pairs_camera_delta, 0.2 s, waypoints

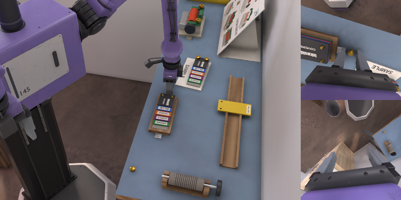R -305 101 778, 0 70 71, 67 -53 52, 94. L 79 -47 1448, 0 71 71, 14 -70 70, 34. Base. Camera 1018, 0 -70 -71

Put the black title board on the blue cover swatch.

R: position x=+0 y=+0 z=+1 | L: position x=-1 y=+2 z=+2 rotation rx=+0.3 ry=+0.4 rz=+0.5 grip=+1 | base forward=+0 left=+0 turn_left=+0.0
